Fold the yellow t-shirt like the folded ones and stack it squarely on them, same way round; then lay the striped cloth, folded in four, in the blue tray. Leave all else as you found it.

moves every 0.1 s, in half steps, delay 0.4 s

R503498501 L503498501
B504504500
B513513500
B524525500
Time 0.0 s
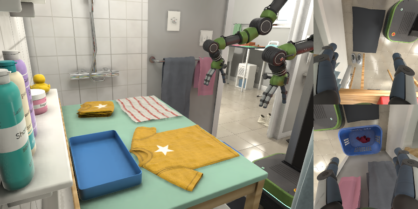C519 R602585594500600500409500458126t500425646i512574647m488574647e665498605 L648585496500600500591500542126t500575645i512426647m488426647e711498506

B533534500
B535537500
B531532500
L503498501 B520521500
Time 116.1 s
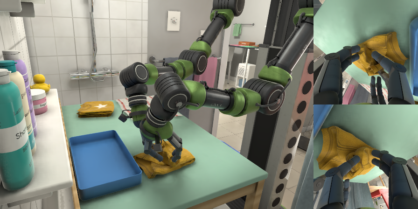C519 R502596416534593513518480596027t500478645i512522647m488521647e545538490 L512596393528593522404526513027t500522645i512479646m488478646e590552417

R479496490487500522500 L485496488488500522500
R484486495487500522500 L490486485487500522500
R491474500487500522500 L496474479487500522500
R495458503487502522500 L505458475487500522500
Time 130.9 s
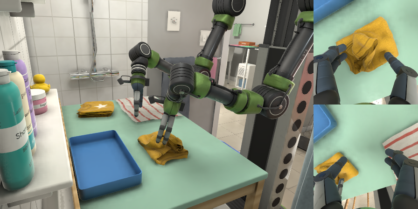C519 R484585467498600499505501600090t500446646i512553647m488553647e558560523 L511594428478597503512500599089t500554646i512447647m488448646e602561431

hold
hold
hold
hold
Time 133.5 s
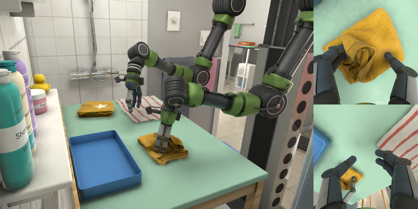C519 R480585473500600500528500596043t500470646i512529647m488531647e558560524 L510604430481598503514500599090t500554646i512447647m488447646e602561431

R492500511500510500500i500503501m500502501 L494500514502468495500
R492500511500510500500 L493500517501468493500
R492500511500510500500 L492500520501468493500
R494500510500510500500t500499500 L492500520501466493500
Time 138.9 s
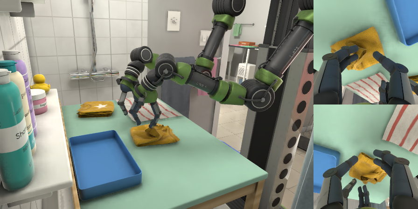C519 R478587466501600496564503577036t500473645i512526647m488525647e560561522 L493589440500600504403499523035t500527645i512475647m488475646e593557437

R512510478497502499500 L494506492500492500500
R509516482498502501500 L496514497500492500500
R510520484 L498520501
R509524487500502500500 L497526504500494500500
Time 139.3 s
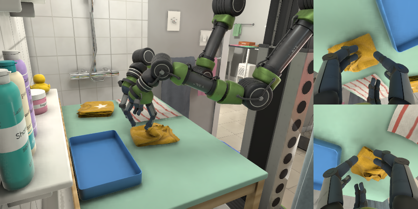C519 R480588461502600494566503575036t500473645i512526647m488525647e561561521 L490588436499600506402498519035t500527645i512474647m488474646e591556436

R508526489500502500500 L497528504500494500500
R505520493 L499522503
R504512496
hold
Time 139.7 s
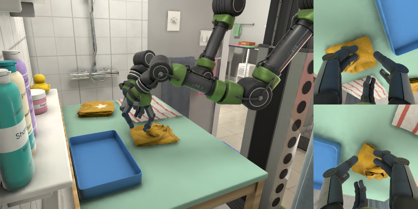C519 R482591458502600493566504575036t500473645i512526647m488525647e562561520 L489591435499600507401498515035t500527645i512474647m488474646e591556436

hold
hold
R501508502 L503508501
R500518500 L500518500
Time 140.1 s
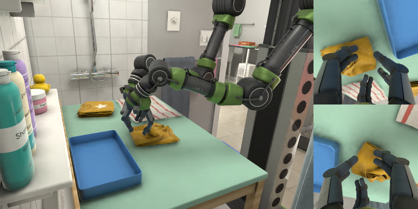C519 R482594456502600493567504574036t500473645i512526647m488525647e562561520 L488594435499600507401498513035t500527645i512474647m488474646e591556436

R500526500 L500526500
R500530500 L500530500501502502500
R501530502 L499530498
R501530502500502500500 L501530497
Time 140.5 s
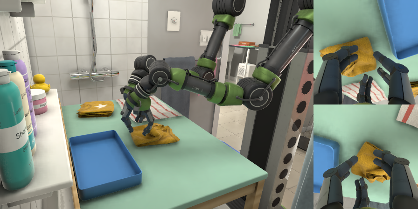C519 R482595456502600493567504574036t500473645i512526647m488525647e563561521 L488595436499600507401498513035t500527645i512474647m488474646e591556436

R501532502 L501530497
R500530500 L502528499498502501500
hold
R502512499 L501510502
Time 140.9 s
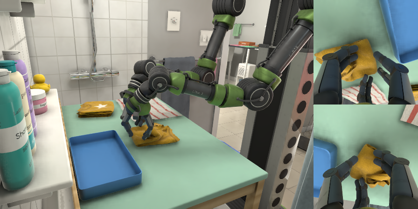C519 R482600456502600493567504574036t500473645i512526647m488525647e563562521 L488600435498600507401497513035t500527645i512474647m488474646e592556436

hold
hold
hold
hold
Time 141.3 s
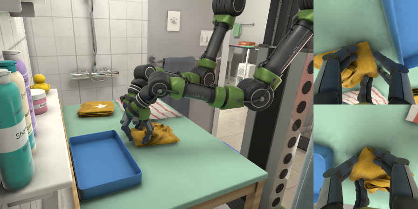C519 R482604456502600493568504574036t500473645i512526647m488526647e564562521 L488604435498600506401497514035t500527645i512474647m488474646e592556436

L502502499
R503502501
L502504499
R502504499
hold
Rm500501500 L501504502
Li500499500
R500504500
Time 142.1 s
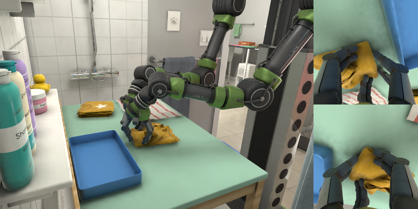C519 R482604456502600493568504574036t500473645i512526647m488526646e564562521 L488604435498600506401497514035t500527645i512475647m488474646e592556436

L502504499
Rm500500501
R503504501
Lm500499501
hold
Li500499501
hold
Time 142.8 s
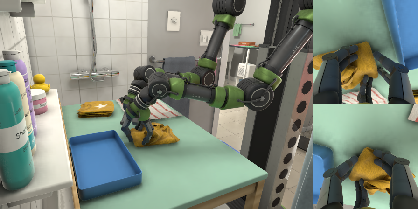C519 R482604456502600493568504574036t500473645i512526647m488526646e563562521 L488604435498600506401498514036t500527645i512474647m488474647e592556436

hold
L503504501
R502504499504500498500 L501506502501500497500
R502506499508500494500m500500501 L501508502500500491500
R499508498512498489500 L498508501499502485500
R498508496516498487500 L498510501496502479500
R499508498516498487500 L498510501497502481500
L501508502497500486500
Li500499500
hold
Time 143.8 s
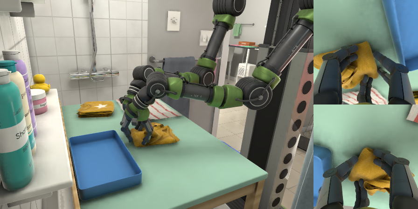C519 R482605456506600497567498574036t500473645i512526647m488525646e560560519 L487605435503600506401503515036t500527645i512474647m488474647e588554436

hold
Rm500501501
Li500498501
Rt500505500i500495500m500495500 Lt500495500i500504500m500505500
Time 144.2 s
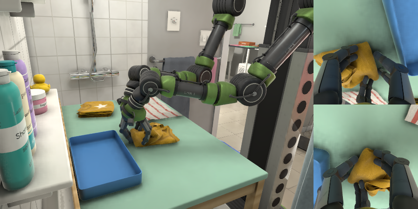C519 R482605456511599503567491574036t500473645i512526647m488526647e558558517 L487605435511599505402510515036t500527645i512474647m488474647e584552436

hold
Ri500495500m500495500 Li500505500m500505500
Rt500505500i500495500m500495500 Lt500495500i500505500m500505500
Rt500505500i500495500m500495500 Lt500495500m500505500
Rt500505500i500495500m500495500 L500504500i500505500m500505500
Rt500505500i500495500m500495500 Lt500495500m500505500
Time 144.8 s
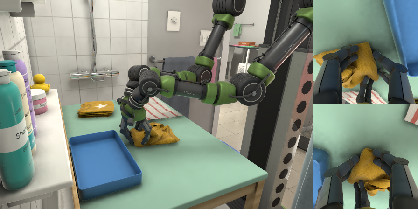C519 R482605456511599503566490574029t500477645i512523647m488524647e558559517 L488605435512599505402511515030t500523645i512476646m488476647e584552436

Rt500505500i500494500m500495500 Lt500495500i500505500m500505500
Rt500505500i500494500m500495500 L502504499i500505500m500505500
Rt500505500i500494500m500501500 Lt500495500i500505500m500506500
Rt500505500i500494499m500501500 L502504499t500495500i500505500
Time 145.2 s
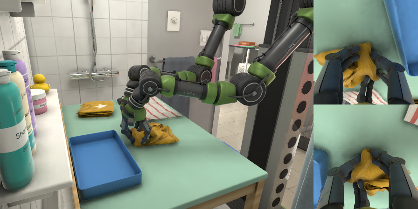C519 R482605456511599503566490574021t500482645i512518647m488521646e558558517 L488605435512599505402511515022t500518645i512480646m488479647e584552436

R502502499t500505500i500493499 Lt500495500i500505500m500506500
Rt500506500 L500504500t500494500i500506500m500506500
R502504499t500506500i500494500m500501501 Lt500494499m500507499
Rt500507499i500493499 Lt500493499i500507499m500502499
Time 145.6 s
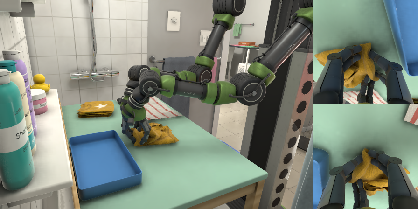C519 R482605456511599503566490574012t500487646i512513647m488519646e558558517 L488605435512599505402511515014t500514646i512483647m488482647e584552436

Rt500507499 L502504499t500497499i500503499m500503499
Rt500508497i500492497m500496500 Lt500488494i500511496m500511496
Rt500520489i500483492m500486496 L502502499t500477487i500520491m500520492
R501504502t500530480i500474486m500477491 Lt500469479i500527486m500527487
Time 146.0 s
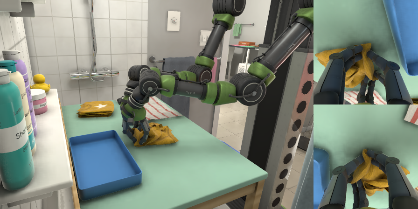C519 R482605456511599503567490574008t500491647i512510648m488520646e558558517 L487605435511599505402511515008t500510646i512485648m488486647e584552436

Rt500532478i500471484m500476490 L502504499t500472481
Li500523488m500524488
hold
L502502499
